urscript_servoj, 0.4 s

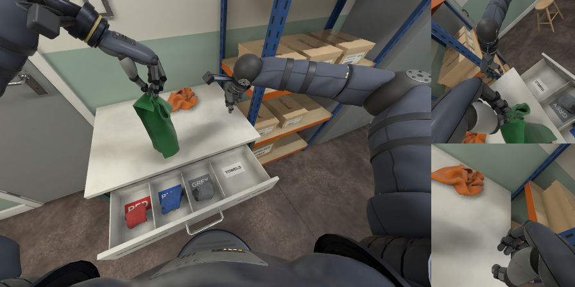R joints 97 35 -94 101 -119 75 -109, 598 -105 982, 0 0 -100, 100 1 0, 24, tips 15 27 124, 21 66 125, 4 67 125, -13 67 121, -28 68 110. L joints 93 46 -60 101 108 -85 -14, 483 133 1134, 0 1 -100, -27 96 1, 0, tips 11 -42 124, 21 -54 126, 4 -57 125, -12 -49 122, -27 -50 109. Torso joints 648. Base. Head -5 52. Camera 125 -7 1352, 61 -5 -79, -9 -100 0
servoj([1.6910, 0.6065, -1.6370, 1.7658, -2.0745, 1.3067, -1.9073]) # right
rq_move(190) # right
set_thumb([0.015, 0.027, 0.124]) # right
set_index([0.021, 0.066, 0.125]) # right
set_middle([0.004, 0.067, 0.125]) # right
set_ring([-0.013, 0.067, 0.121]) # right
set_little([-0.028, 0.068, 0.110]) # right
servoj([1.6195, 0.8014, -1.0517, 1.7622, 1.8896, -1.4895, -0.2447]) # left
rq_move(255) # left
set_thumb([0.011, -0.042, 0.124]) # left
set_index([0.021, -0.054, 0.126]) # left
set_middle([0.004, -0.057, 0.125]) # left
set_ring([-0.012, -0.049, 0.122]) # left
set_little([-0.027, -0.050, 0.109]) # left
set_torso([0.648])
set_base([0.000, 0.000, 0.0000])
set_head([-0.0876, 0.9069])

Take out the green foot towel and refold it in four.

rq_move(191) # right
set_middle([0.004, 0.066, 0.125]) # right
set_little([-0.028, 0.068, 0.109]) # right
servoj([1.6041, 0.7709, -1.0383, 1.6937, 1.9284, -1.5227, -0.3691]) # left
set_thumb([0.020, -0.078, 0.105]) # left
set_index([0.019, -0.031, 0.116]) # left
set_middle([0.005, -0.047, 0.121]) # left
set_ring([-0.012, -0.048, 0.122]) # left
set_little([-0.028, -0.050, 0.109]) # left
set_base([0.000, 0.000, 0.0001])
set_head([-0.0860, 0.9070])
